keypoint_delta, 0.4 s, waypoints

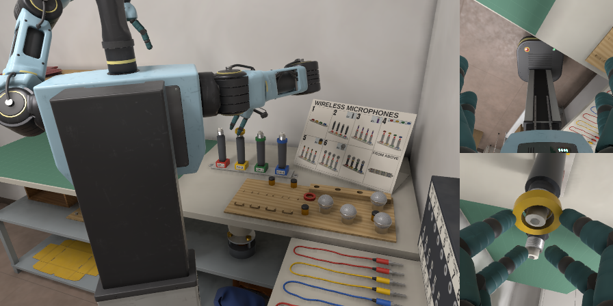R 0 464 1315, -38 87 32, -31 21 -93, 36, tips 18 -25 131, 19 27 131, -19 16 129, -19 -16 129. L -342 103 1158, 0 100 0, 99 0 14, 112, tips 19 66 131, 19 -66 131, -19 -66 131, -19 66 131. Base. Camera 1441, -3 40 91, 100 6 0

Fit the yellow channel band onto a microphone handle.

R495497514501514470511503497t500507499i500489498m500500500r500499500 L500500500500500500500500500 B500500500
